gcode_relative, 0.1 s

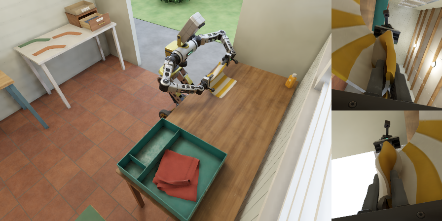R 409 -103 128, -1 100 1, 2 1 -100, 13. L 407 106 128, 0 -100 0, -2 0 100, 12. Base. Camera 944 -1368 1180, -44 51 -74, 79 61 -5

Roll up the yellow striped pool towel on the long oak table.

T1 G91 G1 X1.3 Y0.1 Z-0.1 A0.0 B4.2 C0.0 S7.1
T2 G91 G1 X1.3 Y-0.1 Z-0.1 A0.0 B4.1 C0.0 S6.4
